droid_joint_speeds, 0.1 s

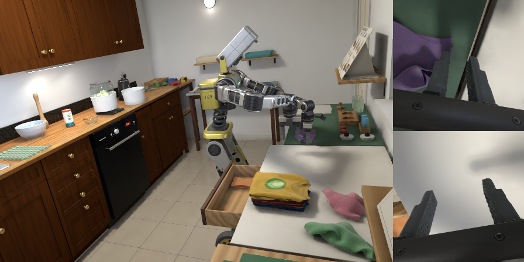R joints 86 55 -100 114 82 -78 -25, 398 -225 897, 1 0 -100, 99 -10 1, 60. L joints 65 -16 -74 38 59 -84 45, 496 -95 821, -1 -2 -100, -11 -99 2, 22. Torso joints 426. Base. Camera 365 -1817 1501, -28 91 -31, 96 25 -14

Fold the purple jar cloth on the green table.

[0.00, 0.00, 0.00, 0.00, 0.00, 0.00, 0.01, 0.46, 0.03, 0.11, 0.04, 0.29, 0.01, -0.13, 0.13, 0.80, 0.000, 0.000, 0.000, 0.00]
